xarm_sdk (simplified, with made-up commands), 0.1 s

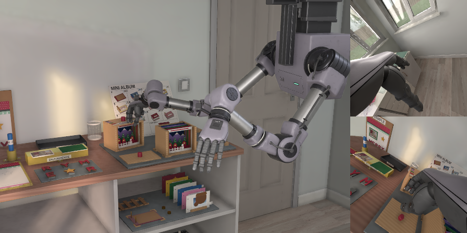R 680 -411 207, 21 -6 -98, 35 -93 13, 35, tips 15 22 125, 23 72 125, 5 72 125, -11 40 66, -27 38 59. L 574 420 291, 15 3 -99, -52 -85 -10, 96, tips 15 12 123, 26 -105 124, 5 -106 125, -16 -106 122, -40 -102 103. Base. Camera 937 1596 747, -22 -94 -25, -97 23 0
right.set_servo_cartesian([680.3, -411.3, 207.3, 172.4, -10.3, 22.0])
right.set_gripper_position(307)
right.move_thumb(14.8, 21.8, 124.7)
right.move_index(22.7, 71.6, 125.4)
right.move_middle(5.0, 71.5, 125.5)
right.move_ring(-11.3, 40.0, 65.9)
right.move_little(-27.0, 37.5, 59.3)
left.set_servo_cartesian([574.5, 420.3, 291.0, -174.0, -6.1, -32.2])
left.set_gripper_position(850)
left.move_thumb(15.0, 12.0, 123.1)
left.move_index(25.9, -105.4, 124.4)
left.move_middle(5.0, -106.2, 125.3)
left.move_ring(-16.1, -106.4, 121.7)
left.move_little(-39.7, -102.0, 103.2)
base.move(0.0, 0.0, 0.0)

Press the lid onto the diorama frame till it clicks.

right.set_servo_cartesian([655.9, -431.3, 184.5, 173.2, -14.2, 18.5])
right.set_gripper_position(308)
right.move_thumb(14.9, 21.8, 124.7)
right.move_index(22.6, 71.6, 125.4)
right.move_middle(5.0, 71.6, 125.4)
right.move_ring(-11.3, 39.9, 66.0)
right.move_little(-27.1, 37.5, 59.4)
left.set_servo_cartesian([574.3, 420.5, 291.0, -174.0, -6.1, -32.2])
base.move(-0.2, 0.0, 0.0)
